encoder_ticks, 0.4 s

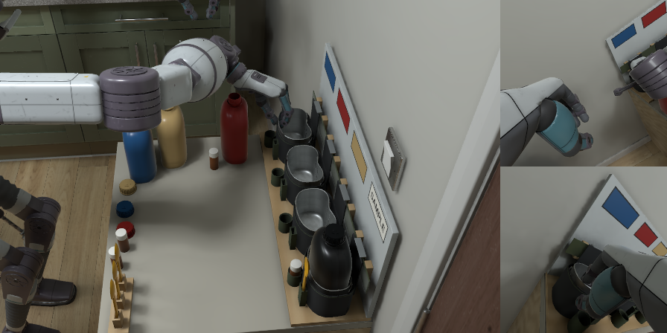R joints 121 2 -112 80 -140 85 -69, 864 153 92, 31 -13 -94, 88 -33 33, 2, tips 21 44 153, 29 66 154, 5 68 154. L joints 122 85 -83 131 59 -70 57, 629 387 284, 15 2 -99, -98 -11 -15, 23, tips 21 -36 153, 29 -80 155, 5 -80 155. Torso joints 417. Base. Camera 817 -1060 1102, -2 71 -70, 100 4 1
3422,2069,774,2958,454,3010,1262,2,21,44,153,29,66,154,5,68,154,3432,3014,1106,3540,2723,1247,2697,23,21,-36,153,29,-80,155,5,-80,155,417,0,0,2048

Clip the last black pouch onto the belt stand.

3421,2064,775,2953,456,3015,1264,0,22,56,150,29,57,151,6,63,152,3432,3014,1106,3540,2723,1247,2697,23,21,-36,153,29,-81,155,5,-80,155,417,0,0,2048
